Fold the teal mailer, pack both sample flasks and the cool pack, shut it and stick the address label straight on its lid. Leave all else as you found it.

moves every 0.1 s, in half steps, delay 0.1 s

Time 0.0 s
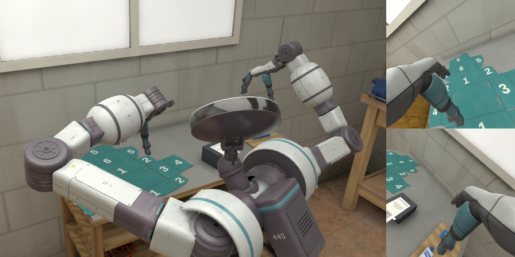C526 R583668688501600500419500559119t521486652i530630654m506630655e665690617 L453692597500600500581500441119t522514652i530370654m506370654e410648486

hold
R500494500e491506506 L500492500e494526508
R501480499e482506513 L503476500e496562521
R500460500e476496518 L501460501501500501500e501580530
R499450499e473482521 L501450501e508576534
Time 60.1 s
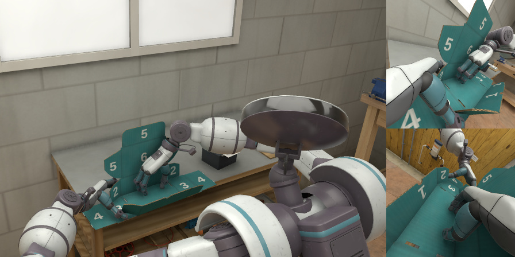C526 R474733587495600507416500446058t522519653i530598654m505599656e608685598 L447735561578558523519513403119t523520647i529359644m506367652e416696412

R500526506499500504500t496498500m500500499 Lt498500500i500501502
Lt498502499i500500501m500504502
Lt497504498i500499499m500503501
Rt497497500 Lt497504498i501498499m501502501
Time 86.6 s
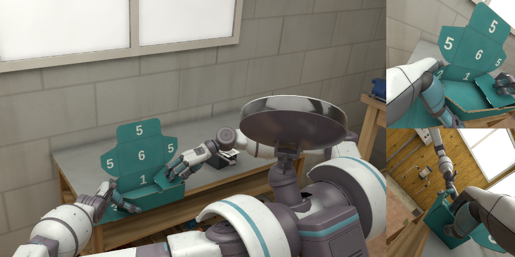C526 R496723588445583501433457439035t522530653i529584654m505586655e653682594 L450733565566558549558503418119t523527643i530360645m507362651e413680407

R497518494517510472500
R499518496519512470500 Lt499502500
R499518496517512472500e459412512 Lt498500500
R492512500509510469500e442426512 Lt497499500
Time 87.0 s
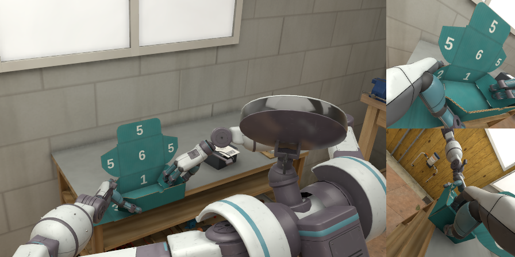C526 R497727588462591515422478441035t522530653i530585655m505586655e647666598 L450733565566558548558503418119t523530643i530361645m507362651e413680407

R484508504499506467500i500499500e431450512 Lt498498501
R477506508493506465500e424462511 Le500498500
R479506510493506467500e428466507
R484502504496504479500 Lt500499500
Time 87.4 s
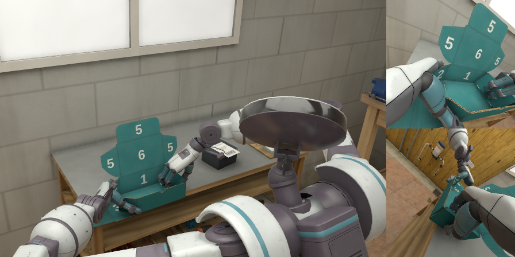C526 R495729589484598516416495445036t522529653i530585655m505586655e635655600 L450733565566558548558503418119t520528643i530361645m507362651e413680407

R494504500t500503500 Lt500499500i500500501
Rt500504500
Rt500505500 Lt500499500
Li500501500
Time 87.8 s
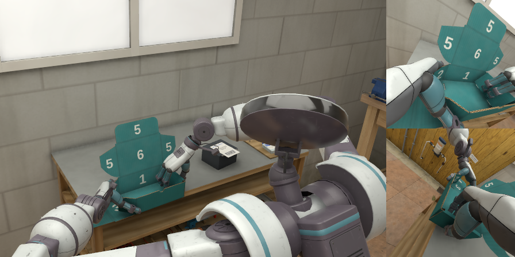C526 R494729589491599515416500446037t521528654i530585655m505586655e628651600 L450733565566558549558503418119t520528643i530360646m507362651e413679407

Lt501499500
Rt500503499m500496500
R501502501t500502499m500494500 Li500501500
R504502501
R506500503t501509499i500495499m500498499 Li500502500
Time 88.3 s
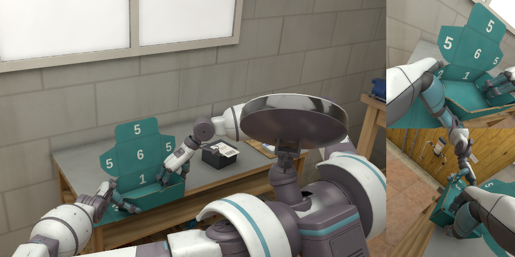C526 R494729589491598515416500446035t521529653i530585655m505583655e628652600 L450733565566558548558503418119t520527643i530360645m507362651e413679407

R506500503t502523495i500487497m501495497
R504500504t504535489i499479493m501490495
R503500503t504535488i499479493m501490496
R501498501t503530488i499481493m500491497
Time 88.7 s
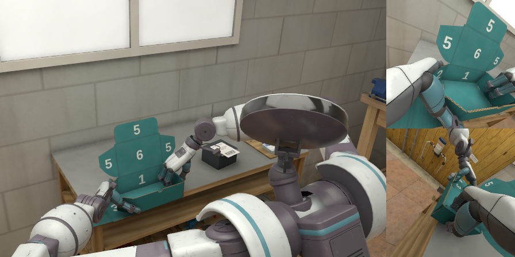C526 R495729590491598515416500446015t522541651i530576653m506577652e629652600 L450733565566558548558503418119t520527643i530360645m507362651e413679407

R501498501497500503500t502527490 Li501502502
R501498501494498508500i500485495m500493499
R501500501491496514500t502523491i500484494m500493498 Lt501500501i502503502
R501500501490496515500t503523491i500483494m500491498
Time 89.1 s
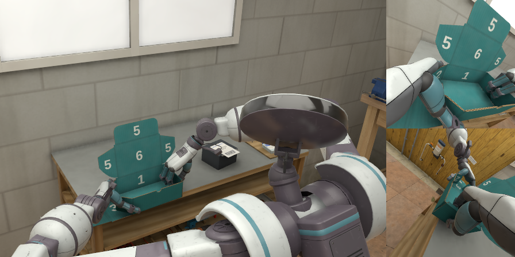C526 R496729590487598512416496446004t522548650i529571652m506572652e631654600 L450733565566558549558503419119t521527643i530359645m507362651e413679407

R501500501493498513500t503525490i500482493m500491497
Rt503526489m501490496
R499498499
Lt499500500i501503501
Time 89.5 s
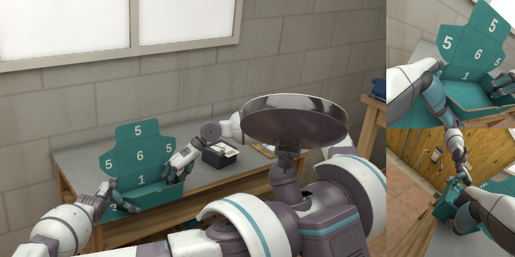C526 R496729590481598508417488445003t522547651i529570653m506571653e636659600 L450733565566558549558503419119t521527644i531360645m507362651e413679407

hold
Rt501520493i500486495m500492497 Lt499501499i500501500m500498499
R497496500t500507498i500495498m500497499 L503500500t498505497i500492495m500492494
R497494500t500499500i500501500m500501500 L501500499t498506497i500488493m499489491
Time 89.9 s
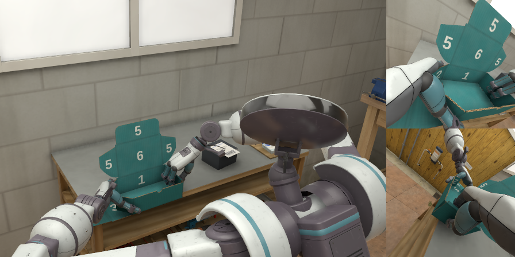C526 R496729590481598508417488445004t522547651i529571653m506572653e636659600 L450733565566558549558503419119t520528643i531360645m507361650e413679407

L499500499t501507496i500487492
R500496500t500499499m500501499 L497502497t503505496i499492495
R500496500i500501500 L497500497i499498498
R500490500t500498500i500502500m500503500 L493500496t502497501i499503503
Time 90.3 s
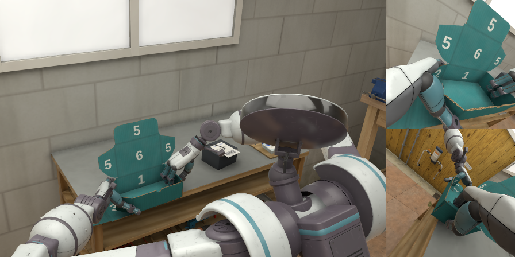C526 R496729590480598508418488445008t522545651i529573653m506573653e636659600 L450733565566558548558503418119t520537638i530347637m506351642e413679406

R499470504494498500500t500492501i500509500m500508501e503492500 L475496486t501499501i500504504
R499446510489498500500t500484502i500513501m500512501e503490500 L453492473497502500500i500504504
R501434516486498500500t500484502i500515501m500513501e503492500 L441488463496502499500t500496503i500502500m500502501
R507438518486498500500t500485501i500514501m500513501e503496500 L439486461t500494504i500502500m500503501
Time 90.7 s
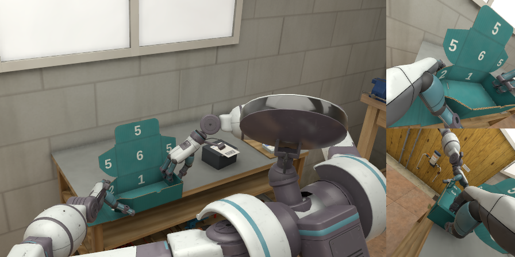C526 R495721591480598503418485445028t522534652i529583654m506583654e636658600 L444732561566558547557502418119t522536639i530351641m506351642e413676404

R524454530484496501500t500489501i500511501m500510501e520506497 L441490463496502499500t500498501i500500501m500500501
R537470537486496500500i500506500m500507500e527512496 L444490466t500499500i500502501m500501500
R531488528492498500500e524510496 L465492479t500492504i500508504m500503501
Re507504499 Lt500501499i500500501m500499499
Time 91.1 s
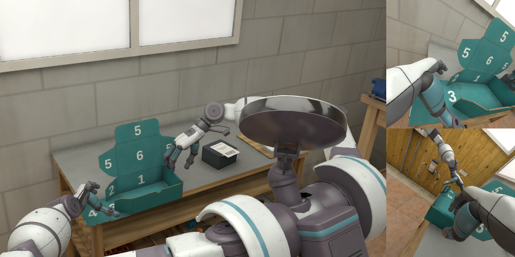C526 R500712597480598494419480445054t522521653i530595654m506595654e639658599 L432730553567559545556500417119t521532641i530353641m506353643e414675396

L500500500t500502499i500497499
R499502499499500499500 Lm500497499
R500502500
hold
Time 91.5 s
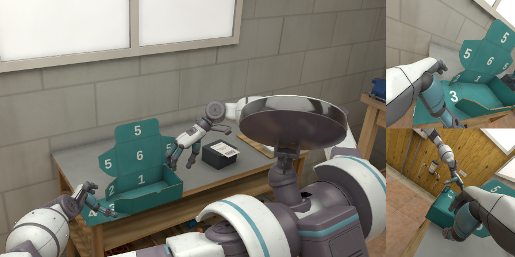C526 R501713597480598493419479445055t522520653i530596654m506596654e640659599 L432729553567559545556500417119t521532641i530352641m506352642e414675395

hold
hold
L501498499
hold
L501498499
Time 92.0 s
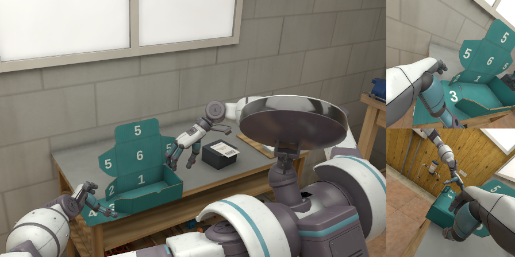C526 R501713597480598492419479445055t522520653i530596654m506596654e640659599 L432729553567559545556500417119t521532641i530352641m506351642e414675395

hold
hold
R500518500500502500500 Lt500498501i500501501m500501501
R500536500 Lt500495503i500505504m500505504
R500548500500504500500 Lt500491505i500508506m500508506
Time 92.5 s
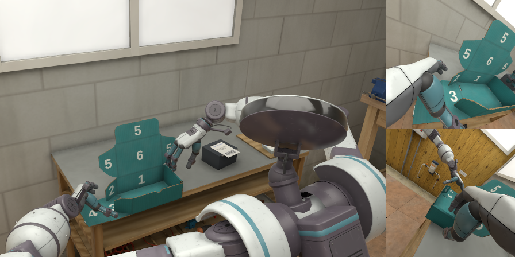C526 R501713597480598493419479445055t522520653i530596654m506596654e640660599 L432729553567559545556500417119t521532641i530352641m506351642e414675395

R500544500e500514500 Lt500489506i500510507m500510507
R501540501 Lt500492505i500511507m500511507
R500540503i500500501m499499502 Li500511507m500511507
Ri501499501m500499503 Lt500497502i500512506m500512504
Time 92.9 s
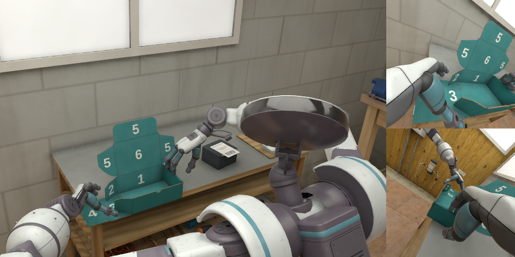C526 R501718597477597493419477447056t522520653i529596654m506597652e641662599 L432728552567559545556500417119t521522647i530362649m506362650e414675395

R500536503 Lt500496503i500512504m500512502
R500520503i501498501m500498503 L497504503t500493504i500512502m500511501
R499502501503500492500i501497501 Lt500491504i500510500m500511500
R499486501m499497502 Lt500489503m500511500
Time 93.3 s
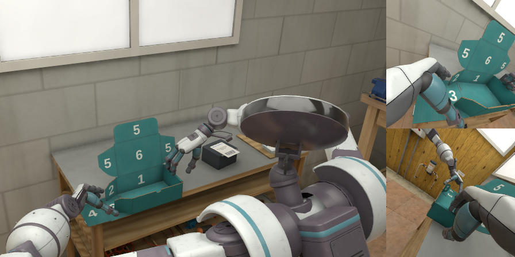C526 R501718597476597492419476447057t522520653i530597655m506597654e642663599 L432729552567559545556500417119t521517651i530378656m506377654e414675395

R493472499504500493500e486468503 Lt500489502i500506499m500511500
R462470487507500490500e456456507 Lt500489500i500507499m500511500
R432482474510500485500i499500499m500501499e415452511 Lt500489500i500510500m500505500
R431524473510502482500i499501499e411466509 Lt500490500i500505500m500505500
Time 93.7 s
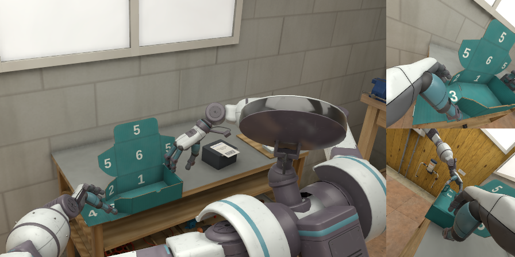C526 R499713597480598494418480446054t522520653i531594655m505594656e639658599 L432729553567559545556500417094t521503654i530387655m506390655e414675395

R451562481510502482500m501501499e429484505 Lt500491500i500505500m500504500
R477588491511502483500e449500503 Lt500494500i501500500m499500500
R492588497511500486500e462506501 L503498503t500493500i500507500m500503500
R499570499509500492500 L504500507500502500500t500501500i500502500m500501500
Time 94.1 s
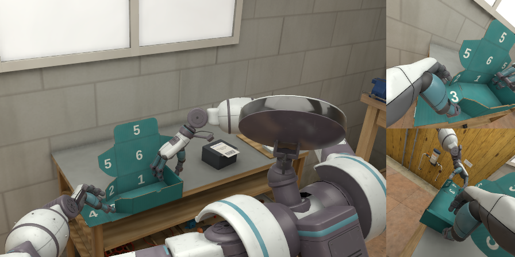C526 R488723593493600501416495446055t522520653i530595654m506595655e623654601 L432729553567559545556500417077t521492654i530394654m506395654e414675394

R501550499 L507504513t500499500i500502500m500502500
R500534500 L508504517501502501500t500499500i500501500m500501500
R501530501 L508504517t500493500i500505500m500502500
R501528501 L506502511t500493500m500502500
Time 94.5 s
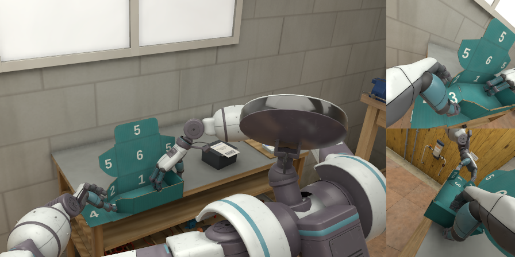C526 R488734593496600505416499446054t522520653i530594654m506595655e620657601 L433730555567559545555500417073t521490654i530397655m506396655e414675397

Ri500502501 Li500504500m500503500
Lt500496500i500504500m500504500
Ri501503502 Lt500496500i500504500m500504500
Lt500496500i500505500m500504500
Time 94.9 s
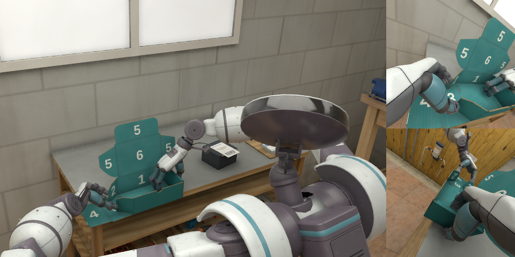C526 R488734593495600504416497446054t522520653i529594654m506595655e620659601 L434729556567559545555501417063t521484654i530402655m506400655e414676398

Rt499501500i501504502 Lm500503500
R503526503503500494500 Li500503500m500503500
Ri501505501 L496504504m500503500
Ri501505501 Li500502500
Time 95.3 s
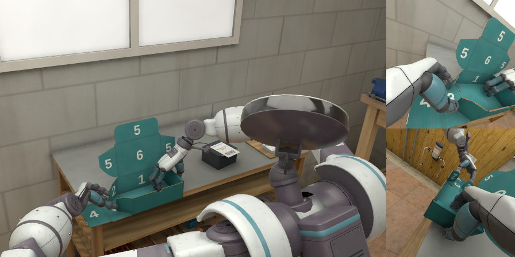C526 R488734593494600503416497446053t521521653i530593655m506595655e620659601 L434729556567559545555501417055t521481654i530406655m506404655e414676398

Ri501505501 Lt500505500i500492500m500493500
Ri501505501 Li500491500
Ri501506501 Lm500493500
hold
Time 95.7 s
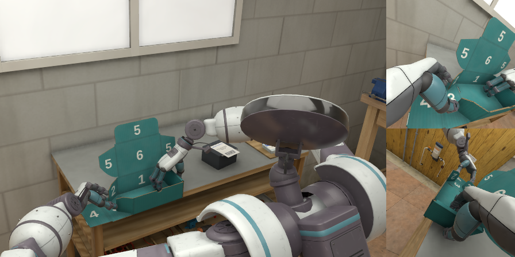C526 R489734593494600503416497446053t521521653i530594655m506595655e621659601 L434730556567559545555501417063t521483654i530401655m506400655e414676398

L497504503
hold
Ri500506501 L510504510t500501500
L534504523
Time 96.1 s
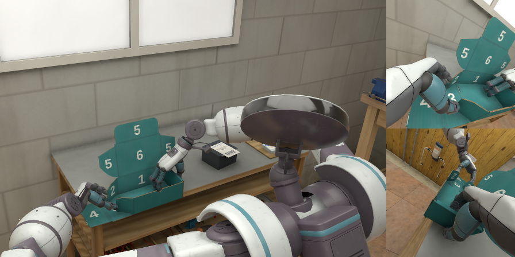C526 R489734593494600503416497446054t521521653i530594655m506595655e621659601 L434730556567559545555501417067t521485654i530398655m506398655e414676398

Ri500507501 L552504533t500494500i500510500m500509500
L556502537
L559502537500498500500
R500526500i501508501 L562504537t501505500i500494500m500493500e493496541
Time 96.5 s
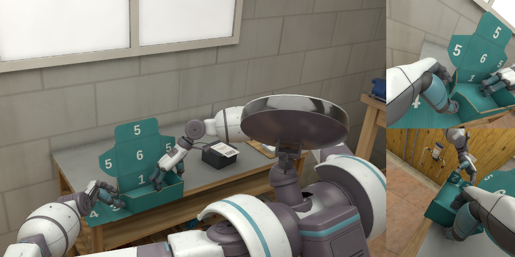C526 R489734593494600503416497446054t521521653i530594655m506595655e621659601 L442730561567559545555501417058t520482654i529404655m506404655e413675403

L549504530e494498534
Re492492500 L524504519
Ri501508501 L486500497
Ri501508501 L446502471e506504463
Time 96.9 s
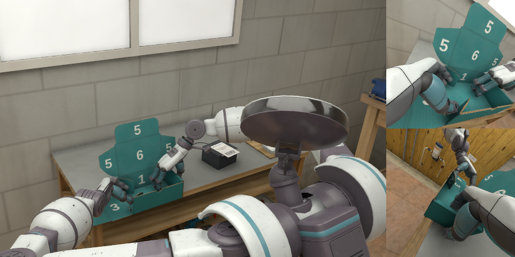C526 R489734593494600503416497446054t521521653i530595654m506595655e621659601 L451730566566559546556501417065t520485653i529399655m505400654e412675410

L431500453503506509500
Ri501508501 L449498446505520528500
Rt500499500 L478490452510532544500i500499500
L492492455510538552500
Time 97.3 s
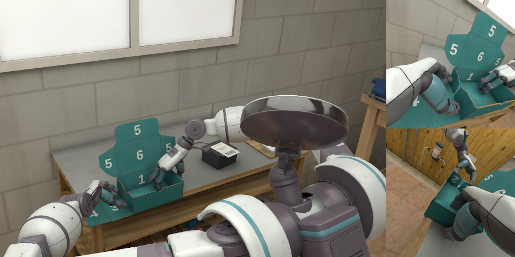C526 R489734593494600503416497446054t521521653i530595654m506595655e621658601 L441730558564563543551507414068t521486654i529398655m506397655e413675401

L493494453511538554500
L493494450511538554500
Ri501508501 L492494452510538552500
L495494452510538552500
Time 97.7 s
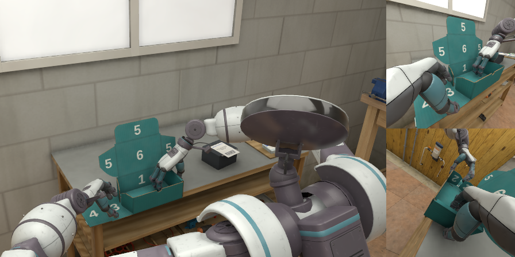C526 R489734593494600503416497446055t521520653i530595654m506595655e621658601 L439728548547582534521527406069t521487654i529397655m506397655e415674393

Ri501509501 L493496453510538552500
L493498450510538552500
L492498449510538552500
L493498448510538552500
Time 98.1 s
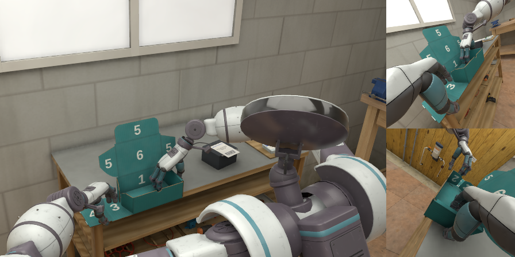C526 R489734593494600503416497446055t521520653i530595654m506595655e621658601 L437727537522592531484535408069t521487654i529397655m506397655e417672385

L495498449510536552500
L495502449510536552500
L492510452510538552500
L489524458510538552500
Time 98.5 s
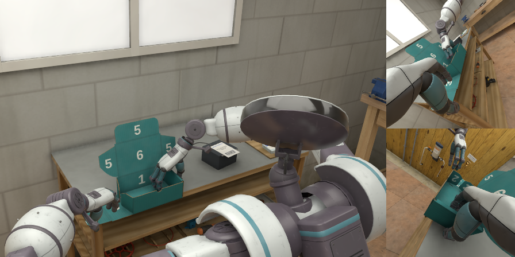C526 R489734593494600503416497446055t521520653i530595654m506595655e621658601 L436726527495593536449529419069t521487654i529397655m506397655e420668376

Ri501509501 L487538467510536552500
L489550483510536552500
L493546496508530542500
L496528501503518523500
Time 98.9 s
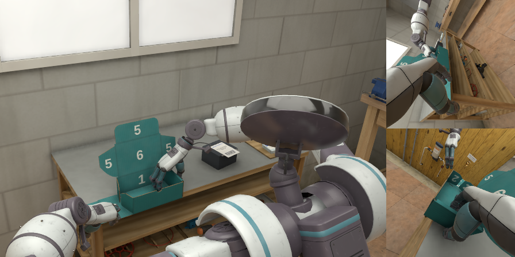C526 R489734593494600503416497446055t521520653i530595654m506595655e621658601 L433732520473584547423510437069t521487654i529397655m506397655e422666371

L497510503
hold
hold
L496522504503508511500t500499500i500501500m500502500
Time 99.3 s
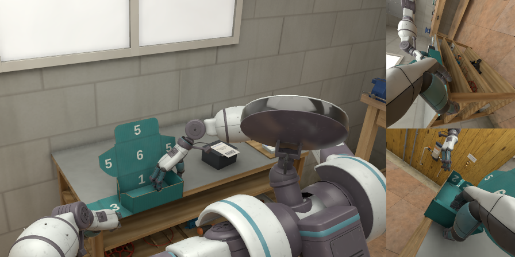C526 R489734593494600503416497446055t521520653i530595654m506595655e621658601 L432735520468580550417502444069t521487654i529397655m506397655e422667371

L494544508506516525500t500495500i500504500m500505500
Ri501510502 L493556513505520531500t500492500i500508500m500508500
L489550517505522531500t500489500i500510500m500510500
Ri501510501 L481536527507522530500t500489500i500511500m500511500e489510528
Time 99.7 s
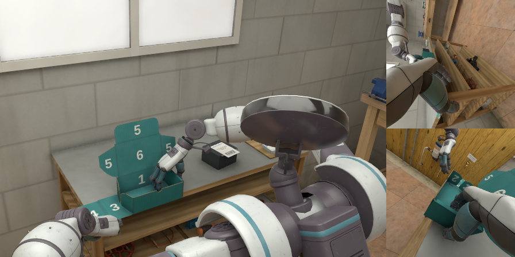C526 R489734593494600503416497446055t521520653i530595655m506595655e621658601 L432741521462574556413492452061t521483654i529401655m506402655e421669373

L476522535507522530500t500490500i500507500m500505500e487508532
L470508544504516524500t500497500i500506500m500505500e486510537
L471500542501512516500t500497500i500504500m500503500e488518534
L480466534500508506500t500498499i500503499e493508521
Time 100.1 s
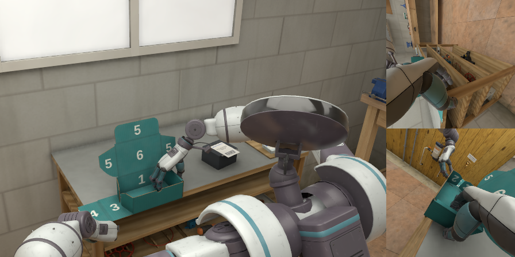C526 R489734593494600503416497446055t521520653i530595655m506595655e621658601 L427746528458564565410476464040t521472654i529412655m506411655e419671379

L489434523500508497500t501488497i500508498m500505498e496490510
L496418516501510490500t500499500i500501500m500501500e499486501
L499422513502514484500t501494499i500504499m500503499e497488506
L506428517500516475500t500505501i501497501m500499501
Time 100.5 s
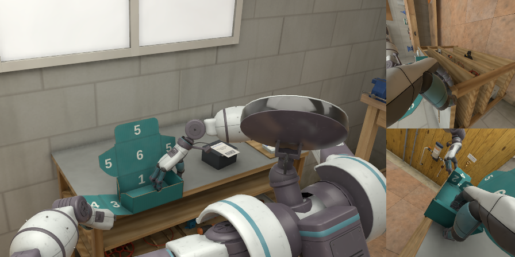C526 R489734593494600503416497446055t521520653i530596655m506595655e621658601 L425735533462563568408476470028t522465652i529418654m506415654e418671382

L511430520500514469500
L517444523499510467500m499499501
L518460521497506472500m499499500
L518470521496504476500
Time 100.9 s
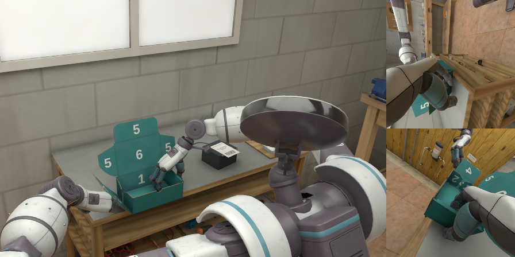C526 R489734593494600503416497446055t521520653i530596655m506595655e621659601 L428721536480568570402493479034t522469653i530416654m506415655e417670385

L518472518496502476500
L520474520493502476500
L520478523490500476500
L518482524487498476500
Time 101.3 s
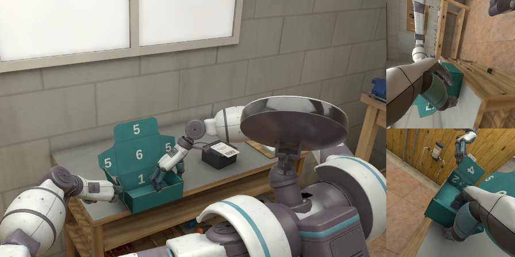C526 R489734593494600503416497446055t521520653i530596655m506595655e621659601 L433715540494573568402509481034t522470653i530415655m506415654e415672390

L520482526487498476500
L518484530487496479500
L521484533486492480500
L520486534485490482500e493496535
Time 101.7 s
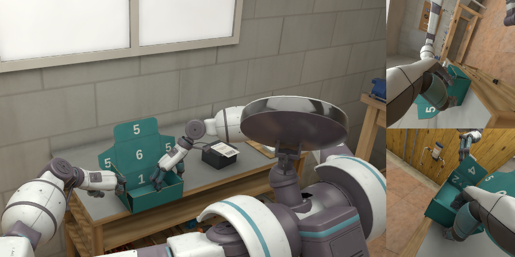C526 R489734593494600503416497446055t521520653i530596655m506595655e621659601 L438711544505578562405523478034t522470653i530415655m506415654e413673398

Ri502509501 L518488535486488483500e493492538
L514490537486490486500
L510494535486490486500
L505494534485490487500
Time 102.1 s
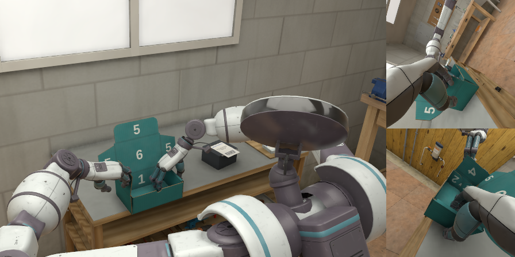C526 R489734593494600503416497447055t521520653i530596655m506595655e621659601 L443708551510583554410531469034t522470653i530415655m506415654e412673406

L508500534485490487500
L517508537493494490500
L524524535501500490500m500499501
L520542526510508482500
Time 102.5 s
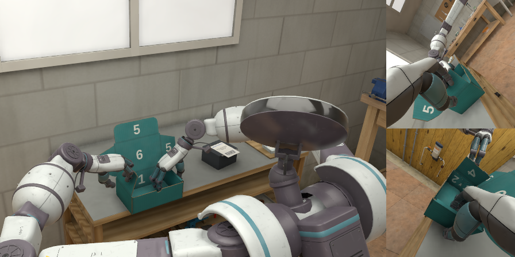C526 R489734593494600503415497447055t521520653i530596655m506595655e621659601 L445707557515587547415536460034t522470653i530415655m506415654e411673414

Ri501509501 L508552517517512475500i500498500
L496556510520512469500m500501499
L490550507520512469500i499498500e518586507
L489542506519512473500e521586510
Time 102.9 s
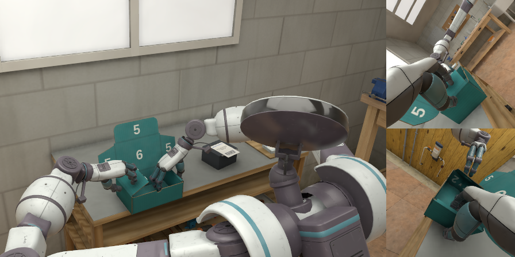C526 R489734593494600503415497447055t521520653i530596655m506595655e621659601 L449715561531578554420552470036t522470653i530414654m505414655e412684417

L493536504514508480500i500502500e521576513
L499526504504502496500i500503500e514546506
L506516506494496508500i500504500e506518497
L507508504490492518500i500505500e497492494
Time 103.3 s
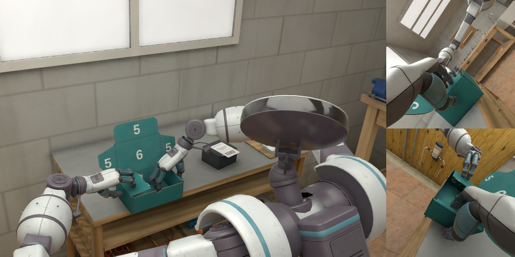C526 R489734593494600503416497447055t521520653i530596655m506595655e621658601 L449721562544568558427565480036t522470653i529411655m506415654e416698419

L507510504489492520500e493478493
L506510506487492521500
L507514504486490523500i501502500
L507516504484490524500
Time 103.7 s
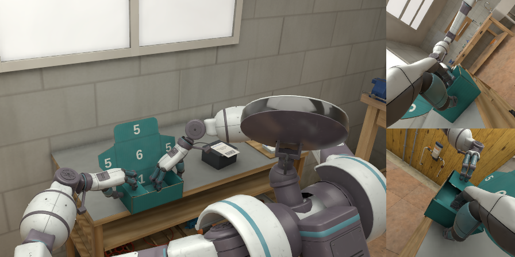C526 R489734593494600503416497447055t521520653i530596655m506595655e621658601 L450722562532577554420553471035t522470653i529415655m506415654e415695418

L507520504484490524500
Ri501508501 L506522503483490525500
L504524501481488527500
L503524500481488527500i500502499e490456513
